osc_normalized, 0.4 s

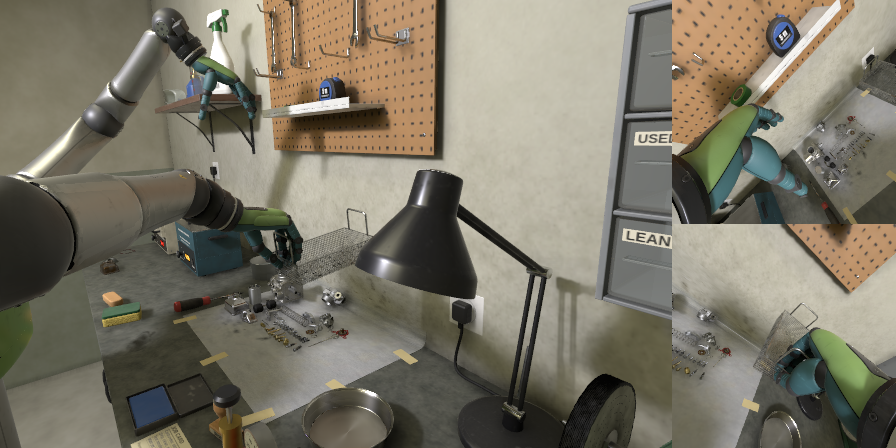R 572 -99 266, 33 10 -94, 90 26 34, 0, tips 15 38 124, 21 52 126, 4 51 126, -13 52 121, -27 58 109. L 539 225 544, 0 0 -100, -100 0 0, 96, tips 15 12 123, 21 -106 124, 4 -106 125, -13 -107 122, -28 -104 102. Camera 418 -795 496, 35 91 -23, 93 -36 -4

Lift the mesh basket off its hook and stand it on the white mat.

[0.008, 0.014, -0.596, -0.003, 0.066, 0.001, 1.00, 0.000, 0.000, 0.000, 0.000, 0.000, 0.000, 0.000, 0.000, 0.000, 0.000, 0.000, 0.000, 0.000, 0.000, 0.000, 0.000, 0.000, 0.000, 0.000, 0.000, 0.000, -1.00, 0.000, 0.000, 0.000, 0.000, 0.000, 0.000, 0.000, 0.000, 0.000, 0.000, 0.000, 0.000, 0.000, 0.000, 0.000]
